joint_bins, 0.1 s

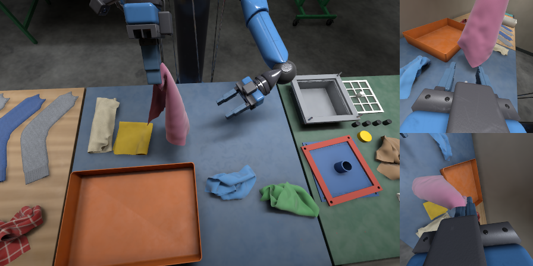R joints -26 4 137 -12 -101 -72, 484 -68 395, 64 8 -76, 77 0 64, 6. L joints 20 -13 94 71 -80 -96, 426 123 179, 44 -83 -34, -88 -47 0, 50. Torso joints 840. Base. Camera 738 10 704, -39 5 -92, 0 100 6

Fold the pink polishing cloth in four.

128 128 128 128 128 128 1 128 128 128 128 128 128 137 128 128 128 128
